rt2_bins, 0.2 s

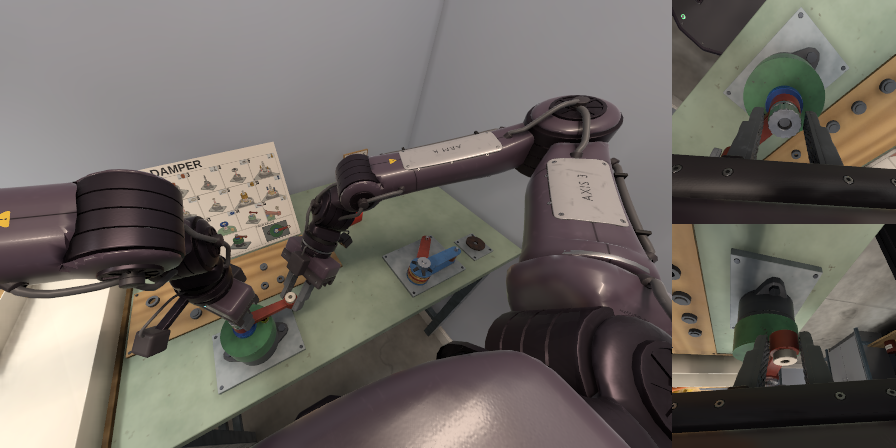R 356 -46 124, -22 58 -79, -93 -36 0, 29. L 350 58 155, 0 0 -100, 75 66 0, 39. Base. Camera 127 -36 572, 62 -30 -72, -44 -90 0

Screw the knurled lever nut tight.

0 128 128 128 128 128 128 187 128 128 128 128 128 172 255 128 128 128
